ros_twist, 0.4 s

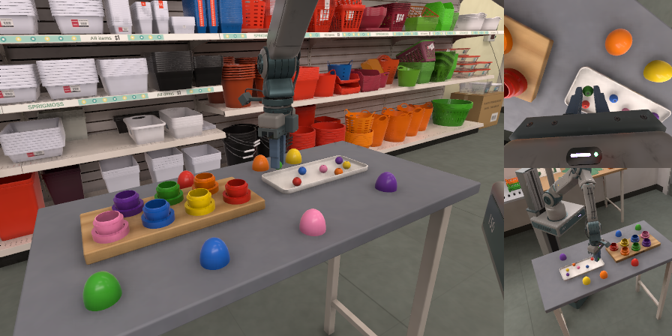R 565 -213 54, 0 0 -100, 0 -100 0, 21. Base. Camera 291 424 304, 44 -82 -36, -89 -46 -4

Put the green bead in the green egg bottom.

twist: {linear: {x: 0.105, y: 0.151, z: 0.099}, angular: {x: 0.00, y: 0.00, z: 0.00}}
gripper: {position: 0.018}
cmd_vel: {linear: {x: 0.000, y: 0.000}, angular: {z: 0.000}}
